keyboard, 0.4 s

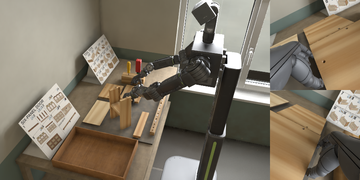R 26 1269 1811, -9 94 -32, -96 0 29, 37, tips 8 6 104, 10 76 104, 5 37 61, -9 34 55, -18 33 49. L -28 1271 1624, 8 94 32, 97 0 -25, 38, tips 7 -6 104, 10 -75 105, 5 -36 61, -9 -33 55, -18 -33 49. Base. Camera 2134, 1 58 81, 100 -2 0

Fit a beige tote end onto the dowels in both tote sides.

R> r77 s1 x2 L> d1 r78 s1 x2 thumb -1 -1 0 ring 0 0 -1
